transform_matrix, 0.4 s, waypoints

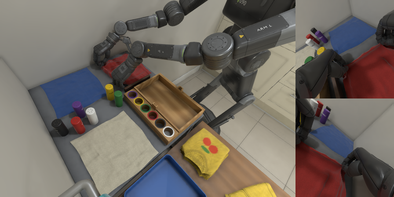R 672 -219 30, 21 9 -97, 90 38 23, 0, tips 13 45 122, 18 56 125, 4 52 124, -12 49 122, -28 51 109. L 600 -72 27, -1 -24 -97, -94 -32 9, 0, tips 16 -47 122, 17 -58 126, 4 -52 124, -13 -49 122, -27 -51 109. Base. Camera 675 500 608, -25 -57 -78, -95 30 8
right matrix: -0.391 0.897 0.206 0.672 0.920 0.380 0.092 -0.219 0.004 0.225 -0.974 0.030; gripper: 0.000; thumb: 0.013 0.045 0.122; index: 0.018 0.056 0.125; middle: 0.004 0.052 0.124; ring: -0.012 0.049 0.122; little: -0.028 0.051 0.109
left matrix: 0.330 -0.944 -0.011 0.600 -0.918 -0.318 -0.235 -0.072 0.219 0.088 -0.972 0.027; gripper: 0.000; thumb: 0.016 -0.047 0.122; index: 0.017 -0.058 0.126; middle: 0.004 -0.052 0.124; ring: -0.013 -0.049 0.122; little: -0.027 -0.051 0.109
base: 0.000 0.000 0.000

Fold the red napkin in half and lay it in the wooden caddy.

right matrix: -0.391 0.897 0.206 0.673 0.920 0.380 0.091 -0.219 0.004 0.225 -0.974 0.030; gripper: 0.005; thumb: 0.015 0.036 0.125; index: 0.021 0.057 0.125; middle: 0.004 0.057 0.126; ring: -0.012 0.057 0.122; little: -0.028 0.058 0.109
left matrix: 0.330 -0.944 -0.012 0.600 -0.918 -0.318 -0.235 -0.072 0.218 0.088 -0.972 0.027; gripper: 0.005; thumb: 0.015 -0.036 0.124; index: 0.022 -0.056 0.125; middle: 0.004 -0.058 0.125; ring: -0.013 -0.057 0.122; little: -0.027 -0.058 0.109
